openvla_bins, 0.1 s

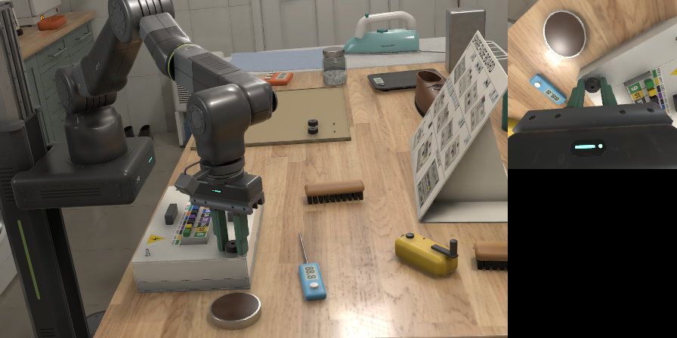R -34 122 1089, 10 92 38, -86 -12 50, 26. Base. Camera 1460, -10 -92 -38

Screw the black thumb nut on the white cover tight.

128 128 128 128 129 129 83 128 128 128
